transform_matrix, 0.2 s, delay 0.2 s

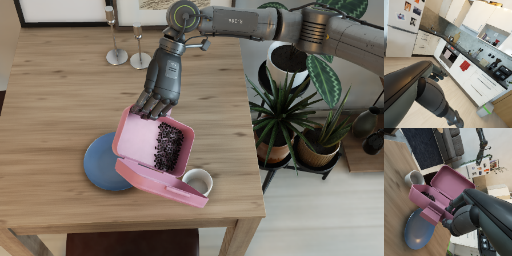R 584 -517 969, 55 8 -83, -13 99 0, 0, tips 20 50 146, 28 66 149, 5 64 147, -15 63 145, -32 79 130. L 596 545 1118, 78 -42 -47, -46 -89 2, 114, tips 18 13 147, 25 -124 148, 5 -124 149, -15 -125 145, -33 -123 122. Camera 533 95 1837, -6 -54 -84, -100 5 3
right matrix: -0.822 -0.132 0.554 0.584 -0.108 0.991 0.076 -0.517 -0.560 0.002 -0.829 0.969; gripper: 0.000; thumb: 0.020 0.050 0.146; index: 0.028 0.066 0.149; middle: 0.005 0.064 0.147; ring: -0.015 0.063 0.145; little: -0.032 0.079 0.130
left matrix: 0.426 -0.460 0.779 0.596 -0.197 -0.888 -0.416 0.545 0.883 0.024 -0.469 1.118; gripper: 0.114; thumb: 0.018 0.013 0.147; index: 0.025 -0.124 0.148; middle: 0.005 -0.124 0.149; ring: -0.015 -0.125 0.145; little: -0.033 -0.123 0.122

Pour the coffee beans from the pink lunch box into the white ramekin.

right matrix: -0.829 -0.137 0.543 0.587 -0.135 0.990 0.043 -0.522 -0.543 -0.038 -0.839 0.973; thumb: 0.022 0.080 0.130; index: 0.023 0.042 0.137; middle: 0.006 0.057 0.143; little: -0.035 0.074 0.129
left matrix: 0.425 -0.460 0.780 0.596 -0.197 -0.888 -0.416 0.545 0.884 0.023 -0.467 1.119
